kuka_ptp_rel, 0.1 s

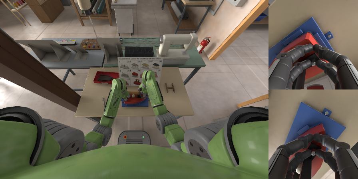R joints -14 -11 51 61 139 130 -62, 466 -76 90, -6 9 -99, -86 -50 0, 0, tips 18 -6 147, 18 7 147, -18 12 146, -18 -12 147. L joints -16 -11 26 95 134 131 24, 440 83 89, 10 -7 -99, 58 82 0, 0, tips 18 6 148, 18 -8 147, -18 -12 147, -18 14 146. Torso joints 847. Base. Head 0 60. Camera 99 0 827, 50 0 -87, 0 -100 0

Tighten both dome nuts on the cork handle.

R: PTP_REL {A1 0.02, A2 -1.00, A3 -1.21, A4 3.07, A5 0.26, A6 -0.36, A7 10.26}
R: SET_thumb({thumb_x 0.0, thumb_y 3.0, thumb_z -1.9})
R: SET_index({index_x 0.0, index_y -4.1, index_z -2.9})
R: SET_middle({middle_x 0.0, middle_y -4.2, middle_z -2.9})
R: SET_ring({ring_x 0.0, ring_y 4.4, ring_z -2.7})
L: PTP_REL {A1 1.23, A2 0.37, A3 1.63, A4 -2.60, A5 0.66, A6 0.87, A7 -14.08}
